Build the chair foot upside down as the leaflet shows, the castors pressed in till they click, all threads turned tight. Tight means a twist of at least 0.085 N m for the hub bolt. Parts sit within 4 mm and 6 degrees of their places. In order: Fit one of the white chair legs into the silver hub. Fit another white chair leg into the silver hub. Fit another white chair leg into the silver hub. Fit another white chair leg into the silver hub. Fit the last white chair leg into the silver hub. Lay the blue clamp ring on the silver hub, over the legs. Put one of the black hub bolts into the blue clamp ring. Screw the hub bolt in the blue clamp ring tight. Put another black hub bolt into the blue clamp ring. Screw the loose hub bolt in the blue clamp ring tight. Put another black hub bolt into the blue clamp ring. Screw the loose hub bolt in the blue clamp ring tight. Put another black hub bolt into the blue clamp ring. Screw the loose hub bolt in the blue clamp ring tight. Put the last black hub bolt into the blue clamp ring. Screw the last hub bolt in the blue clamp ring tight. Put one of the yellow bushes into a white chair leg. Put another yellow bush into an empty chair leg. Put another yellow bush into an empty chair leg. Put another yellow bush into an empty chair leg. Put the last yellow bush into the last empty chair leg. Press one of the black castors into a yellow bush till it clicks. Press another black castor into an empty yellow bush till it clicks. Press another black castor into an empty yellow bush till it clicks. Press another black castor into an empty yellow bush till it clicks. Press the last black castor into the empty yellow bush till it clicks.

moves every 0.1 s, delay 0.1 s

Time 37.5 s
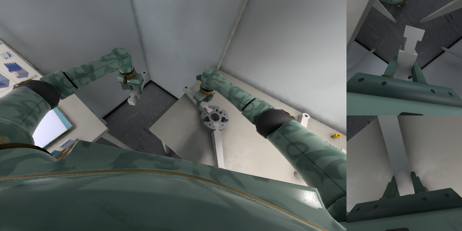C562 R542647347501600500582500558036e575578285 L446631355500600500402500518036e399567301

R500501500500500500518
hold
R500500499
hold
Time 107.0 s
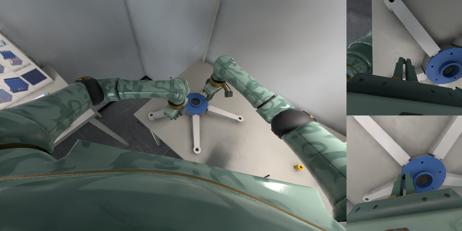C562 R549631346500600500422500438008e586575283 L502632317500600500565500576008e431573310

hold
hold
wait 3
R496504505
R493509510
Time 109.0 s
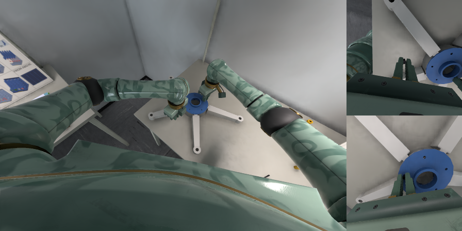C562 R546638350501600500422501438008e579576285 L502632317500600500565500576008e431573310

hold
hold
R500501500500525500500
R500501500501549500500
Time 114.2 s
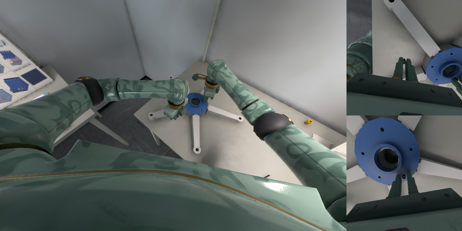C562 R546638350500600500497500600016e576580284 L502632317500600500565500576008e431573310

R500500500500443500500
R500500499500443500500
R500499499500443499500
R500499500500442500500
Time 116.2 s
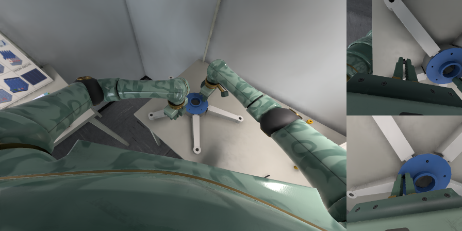C562 R546638350500600501435501424009e579576285 L502632317500600500565500576008e431573310

R500500500500523500500
R500500500500544500500
R500500500500556500500
R500500500500558500500
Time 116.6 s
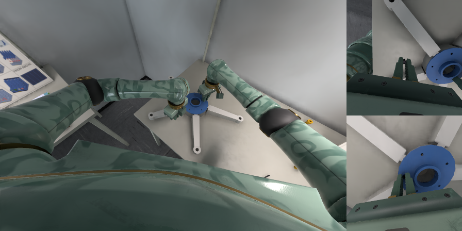C562 R546638350500600500405501468009e578577285 L502632317500600500565500576008e431573311

R500500500500558500500
R500500500501558500500
R500500500501558500500
R499500500501557500500e500500499
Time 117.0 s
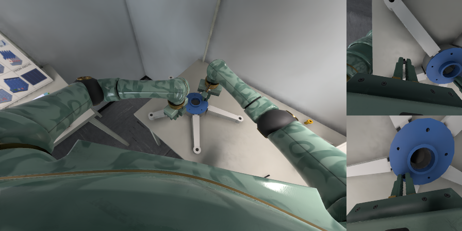C562 R546638350501600500413501549009e577578284 L502632317500600500565500576008e431573311

R499499500501558501500
R499499500501558501500
R499499500500558501500
R499499500500557500500
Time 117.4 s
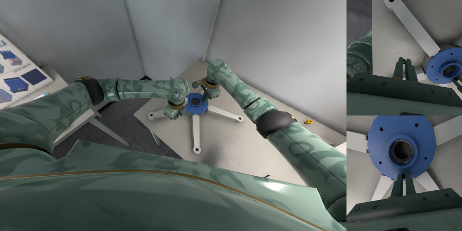C562 R546638350501600500478500598009e576579284 L502632317500600500565500576008e431573310

R499499500501558500500
R499499500501558501500
R499499500501558501500
R499499501501557500500
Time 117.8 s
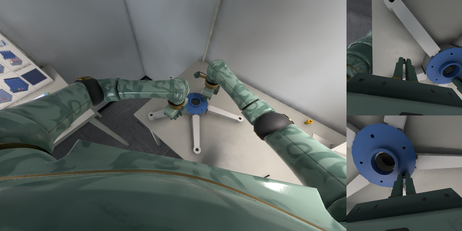C562 R546638350501600500550500587009e575580283 L502632317500600500565500576008e431573310

R499499501501557500500
R499499501501557501500
R499499501501558501500
R499499501501557501500
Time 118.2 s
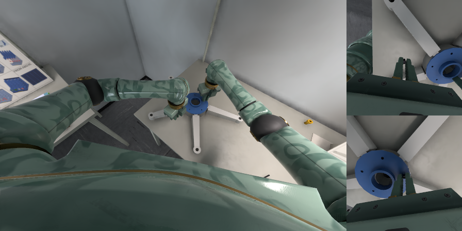C562 R546638350501600500599499511009e573582282 L502632317500600500565500576008e431573311

R499499501501557500500
R499499501501558500500
R500499501501557501500
R500499501501557501500
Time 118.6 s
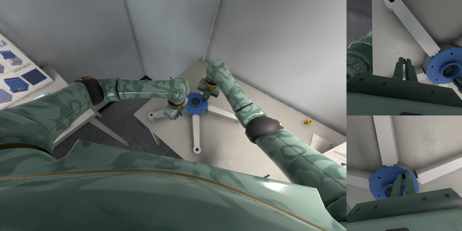C562 R546638349501600500575499434009e569584281 L502632317500600500565500576008e431573311

R500499501501558500500
R500499501501558500500e493503498
R500499501501557500500
R500499501501554500500
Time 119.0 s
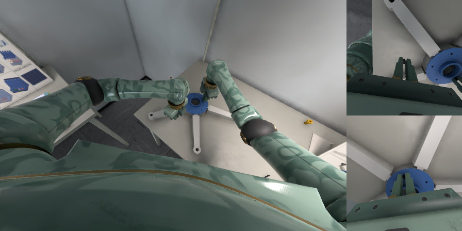C562 R546638350500600499501499400009e566585280 L502633317500600500565500576008e431573311

R500499501501535500500
R500499501501513500510
R500499501501502500507
hold
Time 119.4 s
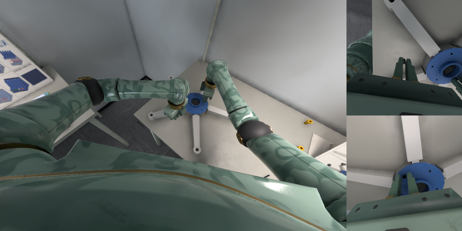C562 R546638350500600500470500405016e564586280 L502633317500600500565500576008e431573310

hold
R500499499500496500500
R500499499500476500500
R500499500500455499500
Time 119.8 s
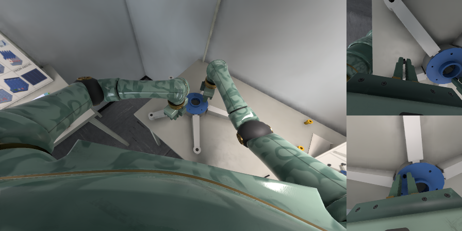C562 R546638350500600500476500403016e564586280 L502633317500600500565500576008e431573310

R500500500500445499500
R500500499500443500500e513495503
R500500499500442500500
R501499500499442500500
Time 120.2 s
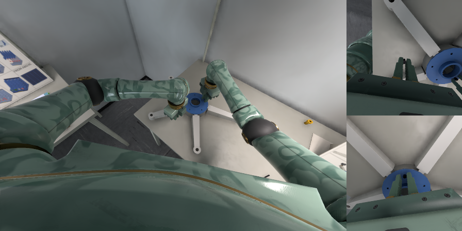C562 R546638350501600501552500414016e568585281 L502633317500600500565500576008e431573310

R500500499499442500500
R500499500500443500500
R500499499500442500500
R500499499499443500500
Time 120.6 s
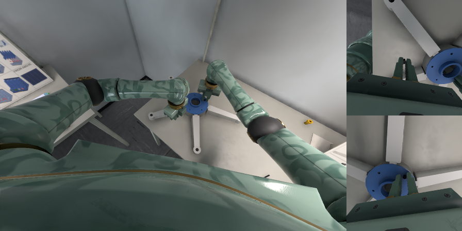C562 R546638350500600501598500481016e571583282 L502633317500600500565500576008e431573310

R500500500499442499500
R500500500500442499500
R500500499500442500500
R500499499500443500500
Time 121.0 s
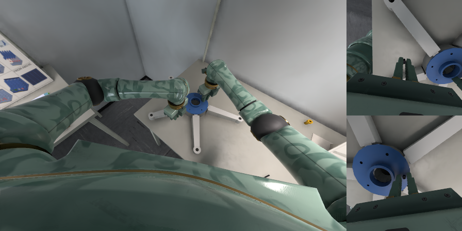C562 R546638350501600500580499560016e574581283 L502633317500600500565500576008e431573310

R500499500500442500500
R500499500500442500500
R500500500499443500500
R500500499500442499500
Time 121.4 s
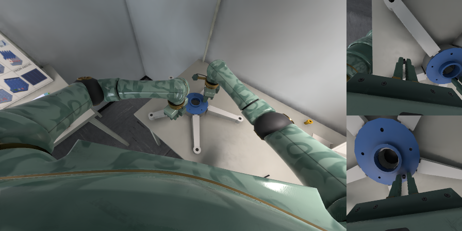C562 R546638350500600500498500600016e576579284 L502633317500600500565500576008e431573310

R500500499500443500500
R500499500500443500500
R500499500500442500500
R500499499500442499500
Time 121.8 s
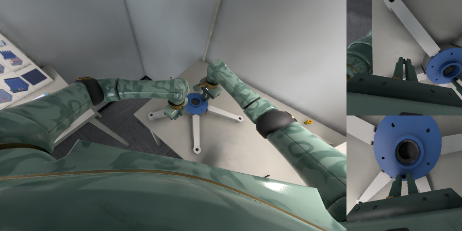C562 R546638350500600500424500565016e577578284 L502633317500600500565500576008e431573310

R500500499500442499500
R500500500500442500500
R500500500499443500500
R500499500499446500500
